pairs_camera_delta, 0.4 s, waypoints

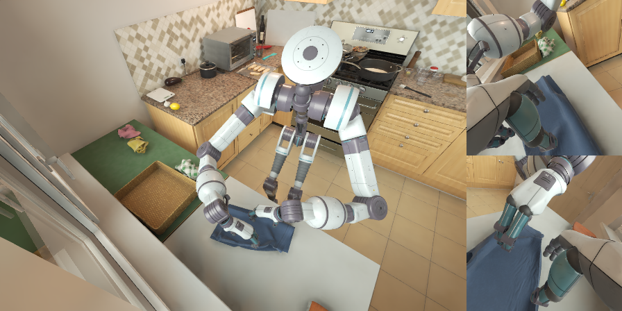R 54 404 1032, 6 68 74, 90 28 -32, 86, tips 21 5 154, 30 112 155, 6 111 155. L 161 337 1082, 5 69 73, 90 28 -32, 86, tips 21 -5 153, 30 -111 155, 6 -111 155. Base. Camera 1859, -4 -70 -71

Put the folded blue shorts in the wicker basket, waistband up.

R: position x=+45 y=+10 z=+20 rotation rx=-1.8 ry=-1.6 rz=-0.2 grip=-1 thumb thumb_x=+0 thumb_y=+0 thumb_z=+0 index index_x=+0 index_y=+0 index_z=-1 middle middle_x=+0 middle_y=+1 middle_z=+0 | L: position x=-4 y=-19 z=+52 rotation rx=-1.6 ry=-1.5 rz=-0.2 thumb thumb_x=+0 thumb_y=+0 thumb_z=+0 index index_x=+0 index_y=+0 index_z=+0 middle middle_x=+0 middle_y=+0 middle_z=+0 | base forward=+0 left=+0 turn_left=+0.0
